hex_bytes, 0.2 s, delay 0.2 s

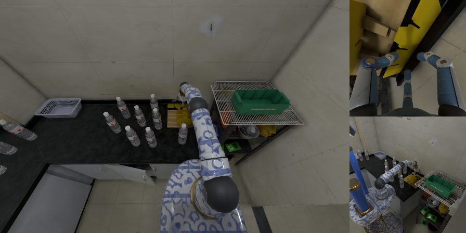R 72 757 769, 0 93 36, 1 -36 93, 46, tips 0 -31 147, 27 16 147, -27 16 147. Base. Head 0 52. Camera 849, 0 78 62, 100 0 0

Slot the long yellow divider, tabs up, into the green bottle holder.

8017C08A180080A7E5AC9800800800800800800800800800800800800800800
